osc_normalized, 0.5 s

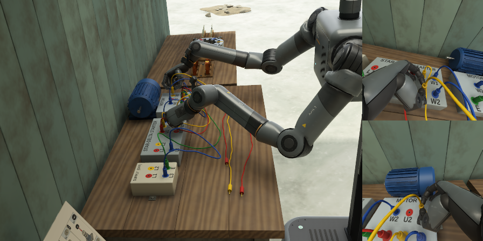R 717 -311 81, 5 66 -75, 97 -21 -12, 1, tips 17 33 108, 25 56 110, 6 45 63, -14 43 56. L 659 -16 83, 13 -68 -72, -91 -36 18, 0, tips 14 -34 108, 25 -55 110, 6 -46 63, -14 -43 56. Base. Camera 405 1353 814, 15 -87 -47, -99 -12 -10

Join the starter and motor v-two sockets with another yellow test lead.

[0.000, 0.000, 0.000, 0.000, 0.000, 0.000, 1.00, 0.000, 0.000, 0.000, 0.000, 0.000, 0.000, 0.000, 0.000, 0.000, 0.000, 0.000, 0.000, -0.003, 0.007, -0.036, 0.000, 0.000, 0.000, 1.00, -0.013, 0.050, 0.038, 0.000, -0.050, 0.045, 0.000, 0.000, -0.007, 0.000, 0.000, 0.000, 0.000, 0.000, 0.000]
